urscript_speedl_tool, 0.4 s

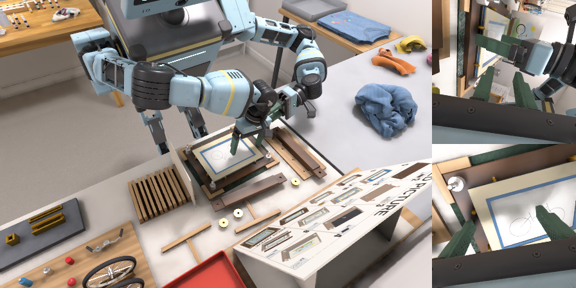R 96 665 571, -15 99 -9, -84 -17 -51, 100. L 165 609 651, -82 27 -50, -23 -96 -14, 32. Base. Camera 706, -1 75 66, 100 1 0

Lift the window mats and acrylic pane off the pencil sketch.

speedl(in_tool([0.000, 0.005, 0.000, 0.00, 0.00, 0.00]), a=5) # right
rq_move(23) # right
speedl(in_tool([0.000, 0.000, 0.000, 0.00, 0.00, 0.00]), a=5) # left
rq_move(180) # left
set_base([0.000, 0.000, 0.000])
